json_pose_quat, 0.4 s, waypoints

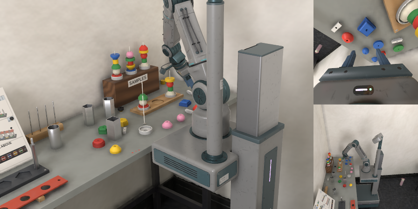R 395 -269 97, -19 -38 -91, 88 -48 1, 63. Base. Camera -843 1127 789, 67 -63 -39, -70 -71 -5
{"arm": {"position": [0.395, -0.269, 0.097], "rotation": [0.116, 0.839, 0.498, -0.183], "gripper": 0.063}, "base": [0.000, 0.000, 0.000]}

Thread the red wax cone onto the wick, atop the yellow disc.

{"arm": {"position": [0.330, -0.242, 0.070], "rotation": [0.109, 0.853, 0.474, -0.187]}}
